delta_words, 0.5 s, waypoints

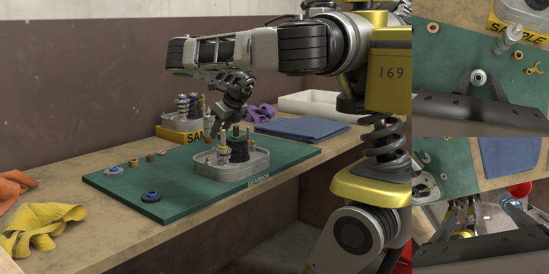R 363 89 1241, 0 100 0, 72 0 70, 110. L 31 348 1230, -35 86 36, 72 0 70, 40. Base. Camera 1228, -1 28 96, 100 3 0

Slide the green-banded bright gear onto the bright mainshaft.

R right 0 L right 1 down 34 tipaway 0 B500500500
